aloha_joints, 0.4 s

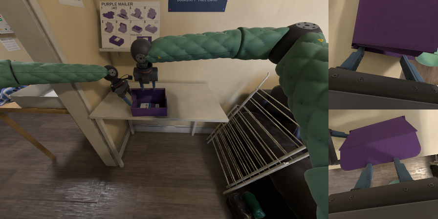R joints 109 19 -95 110 -95 84 87, 690 121 216, 37 3 -93, 7 -100 0, 50. L joints 112 56 -119 106 118 -58 -48, 765 260 81, 3 -44 -90, -100 -7 -1, 84. Torso joints 524. Base. Camera 147 7 496, 78 4 -62, 5 -100 0
[1.955, 0.976, -2.073, 1.844, 2.061, -1.009, -0.841, 0.77, 1.909, 0.336, -1.656, 1.926, -1.651, 1.463, 1.527, 0.45, 0.524, 0.000, 0.000, 0.000]

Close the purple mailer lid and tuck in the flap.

[1.951, 0.969, -2.083, 1.844, 2.047, -1.006, -0.831, 0.77, 1.908, 0.315, -1.803, 2.135, -2.117, 1.449, 1.834, 0.45, 0.523, 0.000, 0.000, 0.000]
